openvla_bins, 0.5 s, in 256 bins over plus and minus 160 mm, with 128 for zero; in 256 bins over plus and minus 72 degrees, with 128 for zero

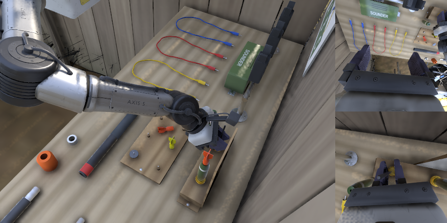R 145 83 705, 68 54 50, -18 78 -60, 18. L 209 -331 641, -2 60 80, -50 69 -53, 94. Base. Camera 676, 2 -60 -80

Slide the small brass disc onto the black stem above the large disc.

128 130 131 128 128 128 115 128 128 128 128 128 128 255 128 128 128
